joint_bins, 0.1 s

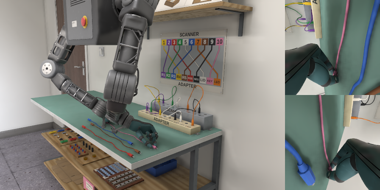R joints -29 17 -53 95 -71 -96 55, 139 -211 12, -6 -82 -57, 100 -7 0, 1, tips 15 35 125, 15 59 127, 7 43 74, -10 40 66. L joints -31 19 -52 96 -74 -91 53, 146 211 12, 3 82 -57, -100 4 1, 1, tips 15 -35 125, 16 -58 127, 6 -43 74, -10 -41 66. Torso joints 527. Base. Camera -510 -971 444, 60 77 -20, 79 -61 0

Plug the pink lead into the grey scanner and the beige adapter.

128 128 128 128 128 128 128 0 128 132 127 128 125 127 128 128 127 128 128 126 128 128 128 128 128 128 128 1 128 128 128 128 128 128 128 128 128 128 128 127 128 128 128 128
